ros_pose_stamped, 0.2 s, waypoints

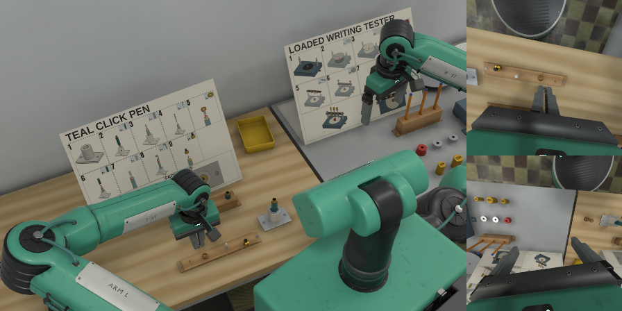R 388 -451 1070, 0 0 -100, 0 100 0, 110. L 469 80 894, 1 0 -100, 25 97 1, 6. Camera -212 424 2035, 55 -38 -74, -61 -79 -5
right_pose: {position: {x: 0.3885, y: -0.4510, z: 1.0705}, orientation: {x: 0.000, y: -1.000, z: 0.000, w: 0.001}}
right_gripper: {position: 0.1100}
left_pose: {position: {x: 0.4688, y: 0.0795, z: 0.8937}, orientation: {x: 0.126, y: 0.992, z: 0.002, w: 0.004}}
left_gripper: {position: 0.0055}

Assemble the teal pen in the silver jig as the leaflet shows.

right_pose: {position: {x: 0.3886, y: -0.4518, z: 1.0706}, orientation: {x: 0.000, y: -1.000, z: 0.000, w: 0.000}}
left_pose: {position: {x: 0.4639, y: 0.0319, z: 0.9189}, orientation: {x: 0.127, y: 0.992, z: 0.005, w: 0.001}}
left_gripper: {position: 0.0065}
